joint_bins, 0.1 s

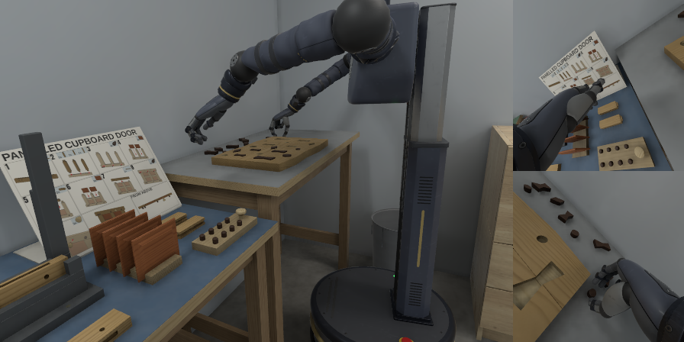R joints 75 81 -108 120 26 -41 72, 466 -354 870, 7 0 -100, 100 0 7, 27, tips 15 26 124, 24 67 126, 6 69 125, -10 40 66, -22 39 60. L joints 52 89 -63 122 58 -52 44, 466 385 972, 0 0 -100, -100 0 0, 0, tips 64 -96 80, 23 -81 105, 5 -84 111, -13 -78 106, -32 -69 91. Torso joints 724. Base. Camera 92 1173 1133, 30 -91 -27, -95 -30 -5

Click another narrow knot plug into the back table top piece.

126 127 128 127 125 129 130 42 129 135 126 127 124 126 128 124 126 128 128 128 128 128 128 128 128 128 128 128 128 128 0 128 128 128 128 128 128 128 128 128 128 128 128 128 128 128 128 128 128 128
